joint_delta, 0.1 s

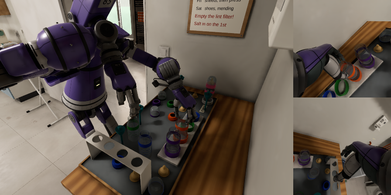R joints 134 55 -93 123 74 -100 92, 455 -214 1193, 0 0 -100, 87 -49 0, 76, tips 15 0 124, 24 90 126, 6 94 125, -10 40 66. L joints 82 19 -58 93 37 -85 43, 569 3 1033, 1 1 -100, -97 26 0, 41, tips 15 -17 124, 24 -73 125, 6 -74 126, -10 -43 55. Torso joints 487. Base. Camera 733 -527 1477, -47 71 -53, 84 54 -2

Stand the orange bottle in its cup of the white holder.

R487436465560506462685488t500506500i500496500m500495500r500500500 L502501502502502498500504t500502500i500497500m500497500r500500500 B500500500
